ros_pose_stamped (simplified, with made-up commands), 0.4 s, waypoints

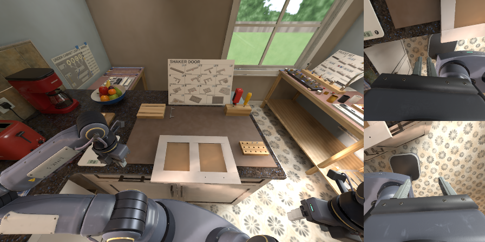R 201 -330 1121, 0 -1 -100, 0 -100 1, 75. L 201 329 1123, 0 -1 -100, 1 -100 1, 12. Base. Head 16 45. Camera 48 24 1597, 68 20 -70, 28 -96 0
right_pose: {position: {x: 0.2014, y: -0.3297, z: 1.1213}, orientation: {x: 1.000, y: -0.001, z: 0.001, w: 0.006}}
right_gripper: {position: 0.0746}
left_pose: {position: {x: 0.2007, y: 0.3285, z: 1.1226}, orientation: {x: 1.000, y: 0.004, z: -0.001, w: 0.004}}
left_gripper: {position: 0.0116}
base: {forward: 0.0000, left: 0.0000, turn_left: 0.000}
head: {pan: 0.287, tilt: 0.781}

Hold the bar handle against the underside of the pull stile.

right_pose: {position: {x: 0.2024, y: -0.3302, z: 1.1210}, orientation: {x: 1.000, y: -0.001, z: 0.001, w: 0.006}}
left_pose: {position: {x: 0.2017, y: 0.3280, z: 1.1225}, orientation: {x: 1.000, y: 0.004, z: -0.002, w: 0.004}}
left_gripper: {position: 0.0122}
base: {forward: -0.0058, left: 0.0031, turn_left: -0.033}
